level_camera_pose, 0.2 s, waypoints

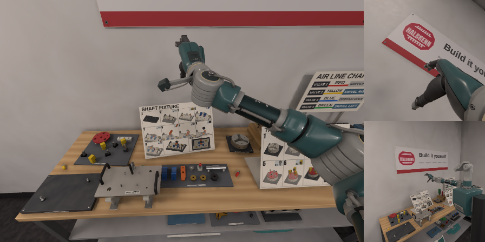R -4 137 557, -20 41 89, -9 -91 40, 96, tips 15 -12 123, 24 105 124, 6 106 125, -10 40 66, -21 40 60. Base. Head 14 36. Camera 681, 0 59 81, 100 0 0
R499534389480541589491409540096t500500500i500500500m500500500r500500500l500500500 B500500500 E500500

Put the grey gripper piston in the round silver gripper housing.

R509553393488562577508423563096i499500500
